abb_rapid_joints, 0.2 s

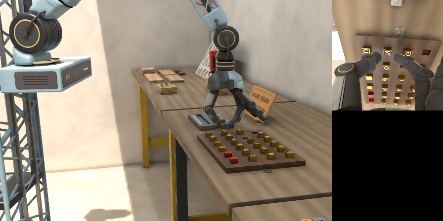R joints 4 42 3 108 -4 31 -15, 693 -21 50, 0 0 -100, 96 28 0, 27, tips 0 -26 176, 30 122 159, 0 24 178, -30 124 158. Torso joints 555. Camera 629 -1322 402, -10 97 -23, 99 9 -3
MoveAbsJ [4.1,41.9,3.0,107.9,-4.1,30.5,-14.7], vmax, fine, tool0;
g_MoveTo 26.6;
Set_thumb [0.0,-26.2,175.6];
Set_index [30.3,122.4,159.1];
Set_middle [0.0,23.7,178.0];
Set_ring [-30.3,123.7,157.8];
Set_torso [554.8];

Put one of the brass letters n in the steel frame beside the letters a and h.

MoveAbsJ [4.0,42.0,2.9,107.9,-4.1,30.4,-14.6], vmax, fine, tool0;
g_MoveTo 26.7;
Set_thumb [0.0,-25.6,175.5];
Set_index [30.3,125.6,156.0];
Set_middle [0.0,23.1,177.9];
Set_ring [-30.3,124.6,157.3];
